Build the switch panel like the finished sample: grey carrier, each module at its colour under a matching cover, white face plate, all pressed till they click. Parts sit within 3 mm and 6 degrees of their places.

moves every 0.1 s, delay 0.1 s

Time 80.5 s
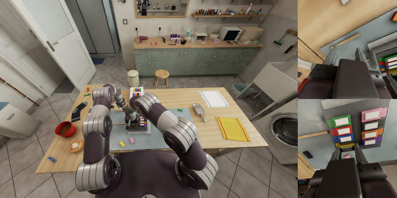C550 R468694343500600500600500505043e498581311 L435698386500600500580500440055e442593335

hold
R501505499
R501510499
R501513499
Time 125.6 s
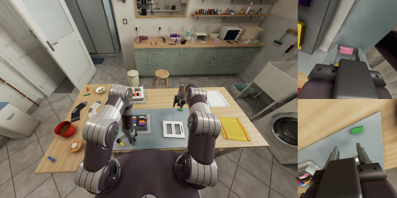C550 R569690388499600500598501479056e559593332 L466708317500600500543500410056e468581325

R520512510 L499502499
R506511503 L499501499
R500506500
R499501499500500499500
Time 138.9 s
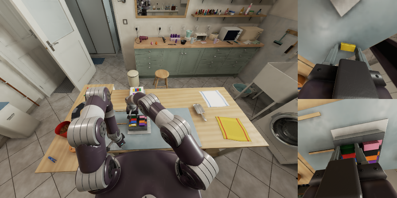C550 R467694364499600500600501504044e500592321 L445709309500600500572500431056e444583325

hold
L501500499
hold
hold
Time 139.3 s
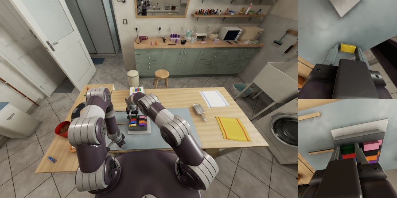C550 R467694364500600500600500504044e500592321 L444709309500600500572500431056e443584325

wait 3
L502499500
hold
L502499499
hold
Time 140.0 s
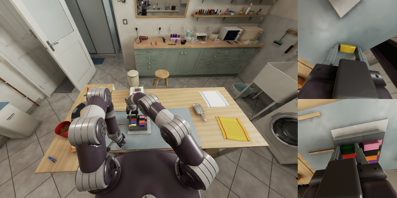C550 R467694364500600500600500504044e500592321 L445710310500600500572500431056e444584325

hold
R501505498 L501499500500500500477
R502509498
R502513498
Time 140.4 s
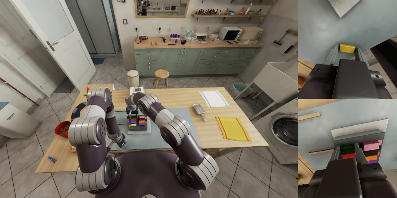C550 R467694364500600500600500504044e500593321 L445709310500600500572500431044e444584325

R503515497
R502509498
R502502499
R502500499
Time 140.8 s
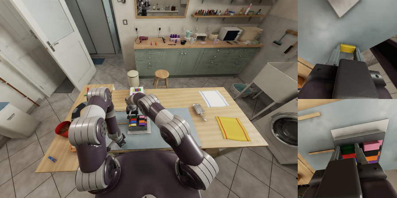C549 R467694364500600500600500504044e500593322 L445709310500600500572500431044e444584326

hold
hold
R501500499500500500512
hold
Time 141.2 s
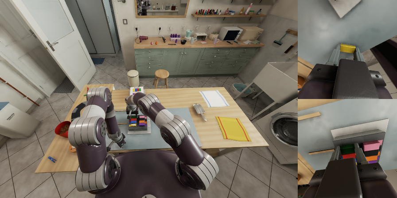C550 R467694364500600500600500504044e500593321 L445709310500600500572500431044e444583325

hold
hold
R501497499 L500498499
R501488499 L500493499500499500500
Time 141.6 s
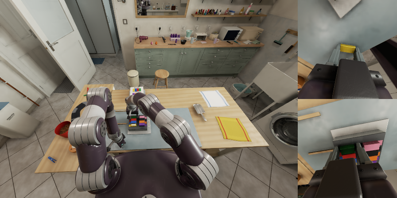C550 R467695363500600500600500504056e500593321 L445709309500600500572500431044e444584325

R504480498 L501486499500496500500
R520480494 L503477501500493500500
R539486489500501500500 L504470504500489500500
R553494485500502500500 L509466511500484500500
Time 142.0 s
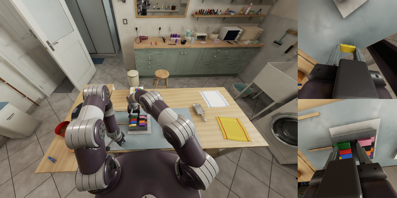C550 R473688362500600500600500504056e503586320 L446702310500600500577500437044e445577322

R561500483 L514466519500480500500
R564503483500502499500 L519471527500477500500
R564504483500502499500 L522479533500475500500
R563504483499502499500 L524486537500475500500
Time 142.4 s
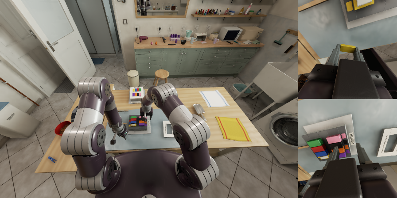C550 R499688355499600501600501501056e515574319 L452689320500600500593500464044e451562315

R563503483499503499500 L524489537500477500500
R564503482e537493497 L523490535500481500500e509499502
R564503481500502499500 L520492531501485500500e512501505
R563503482500502499500 L516496523501490500500
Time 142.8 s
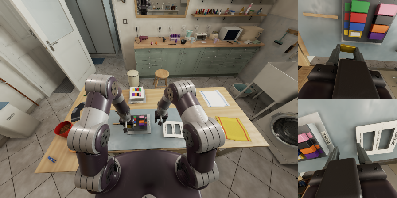C550 R529689346499600500600501498056e535568318 L463684338500600500600500499044e460560316

R560504483500502498500 L512500517501494500500
R549508486 L507506512
R536511489 L504511506
R520512494 L501510502
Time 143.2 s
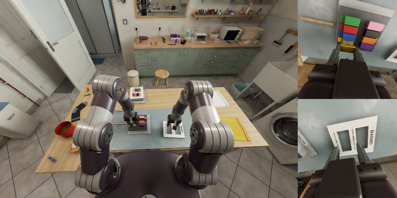C550 R550693340499600500600501496056e549569318 L466687344500600500600500504044e462564319

R508511497 L500507500
R502506498
hold
hold
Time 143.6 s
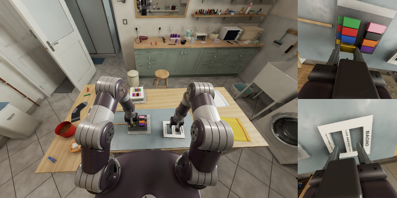C550 R553696340500600500600500496056e551572319 L467689344500600500600500504044e463565320

hold
hold
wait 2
R498499500 L498500499
hold
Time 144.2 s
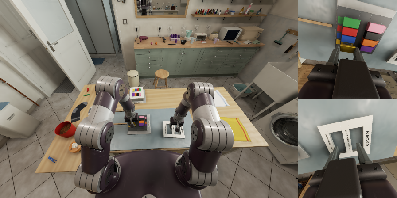C550 R552696340500600500600500496056e550572319 L466689344500600500600500504044e463565320

hold
L500499499
hold
R500500499500500500489 L500500499
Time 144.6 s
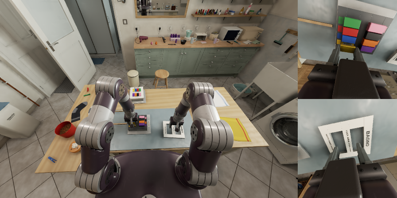C550 R552696340500600500600500496056e550572320 L466689344500600500600500504044e462565320

R500502499 L499505498
R501505499 L499510497
R501508500 L500511498
R501511500 L500510499
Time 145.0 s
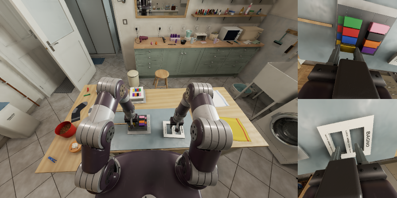C550 R552699340500600500600500496045e551574321 L466693343500600500600500504044e463568322

R501512498 L498507501
R501512498 L497503502
R500511499500500500500 L498501499500500500500
R500509499 L499500496500500500500
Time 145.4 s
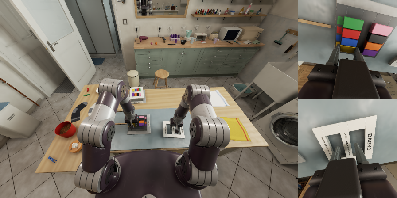C550 R553704340500600500600500496045e551579324 L465695344500600500600500504044e462570323

R500507500 L501500497
R499505499 L503500499
R499503499 L502501500
R500502499 L499501500
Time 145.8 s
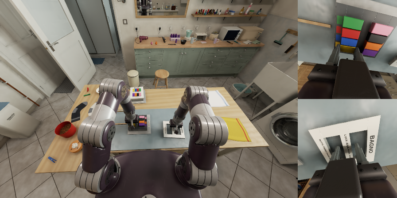C550 R553707340500600499600500496045e552582324 L466695343500600500600500504044e463570323

hold
hold
hold
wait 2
R500499500500500500468 L500505499
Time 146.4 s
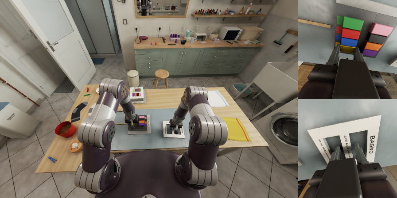C550 R553708340500600500600500496045e551582325 L466695344500600500600500504044e463570323

L500508498
L500511498
L500512498
L500507499
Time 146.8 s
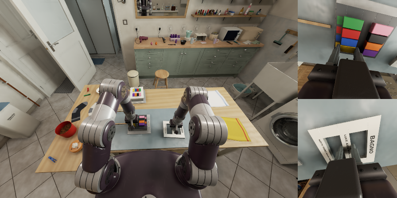C549 R553708341500600500600500496024e551582326 L466695344500600500600500504044e463571324

L500502500
L500500500
hold
hold
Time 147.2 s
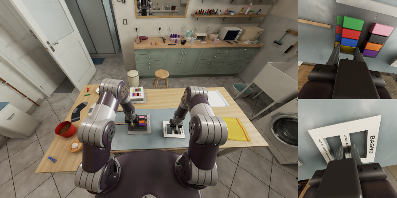C550 R553707340500600500600500496024e552582325 L466695344500600500600500504044e463571324

L500499499
hold
hold
hold
L500499499500500500512
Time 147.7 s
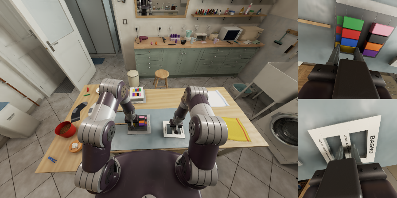C550 R553707340500600500600500496024e552582325 L466695343500600500600500504044e463570323

hold
R500499499
R500491499 L500497499
R500479499 L500494499
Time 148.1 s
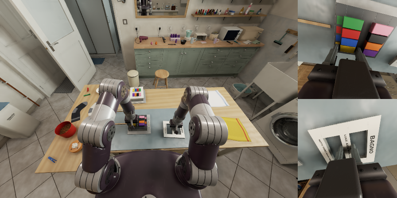C550 R553707340500600500600500496024e551582324 L466695343500600500600500504056e463570323

R499463499500497500500 L499490499
R498451499500493500500 L499486499
R489454501500480500500 L499482499
R477465503499466500500 L499479498
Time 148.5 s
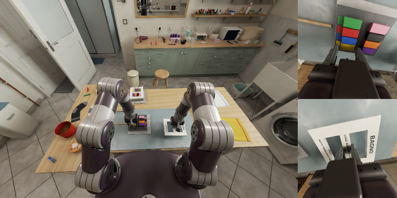C550 R553693340500600500600500501024e551569318 L466691344500600500600500504056e462567321

R469480505499460500500 L497475500
R464493506500458500500 L494473500
R464498506500457500500 L486477500
R465498504500457501500 L477484501
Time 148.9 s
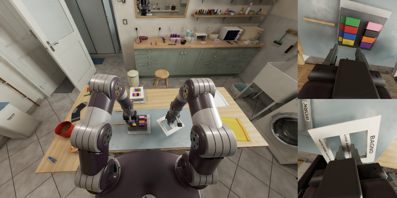C550 R541683342501600500584500555024e542562314 L465681344500600500600500504056e460559315

R467498504500458501500 L472491501
R468499505500458500500 L470495501
R469499505500457500500 L469497502
R470498504500458501500 L469498502
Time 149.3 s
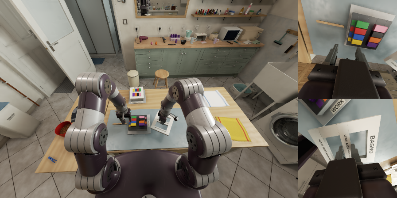C550 R525683345501600499525500597024e531564314 L452676345501600500600499504056e450555313

R470498504500458501500 L469498501
R470498505501458501500 L470498501
R470498504500459500500 L470498501
R469498504500459500500 L470498501
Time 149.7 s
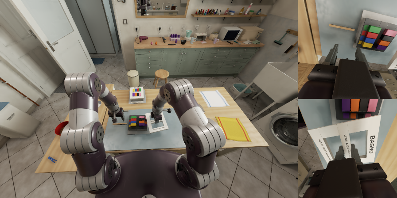C550 R513683347501600500469501595024e525565314 L440675346501600500600499504056e444556313

R469499505500458501500 L470497502
R468498505500458501500 L472497501
R465498505501459501500 L475498501
R462498505501459501500 L478498501
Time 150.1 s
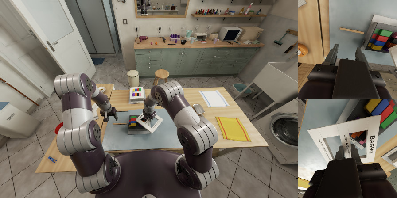C550 R497682350501600499413501550024e515569314 L425674347501600500600499504056e435557312

R462498506500463501500 L482498501
R464499506500470501500 L486498500
R472503504500481501500 L490498500
R481509503501491501500 L493498500
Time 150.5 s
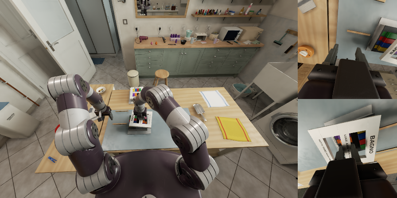C550 R483682353501600500400501504024e509573315 L418674347501600500600499504056e432557312

R490512501 L495498499
R497511500 L497499499
R500506499
R501501499
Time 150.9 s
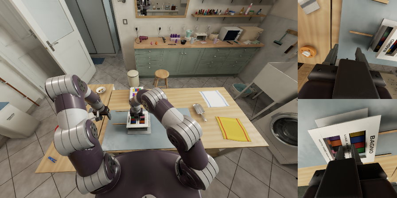C550 R477688354500600500400500496024e505579316 L415674348501600500600499504056e430558312

L501498499
hold
L501499499
hold
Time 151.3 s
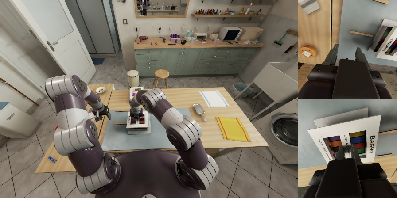C550 R477688354500600500400500496024e505579316 L415674348500600500600500504056e430558312

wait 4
R502499499 L502498499
hold
L502499498
hold
R501498499 L501499499
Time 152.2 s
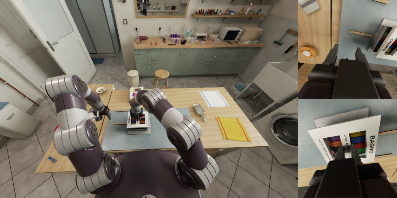C550 R477688354500600500400500496024e505579316 L416674347500600500600500504056e430557312

R501500499
R501506498
R501510498
R501509498
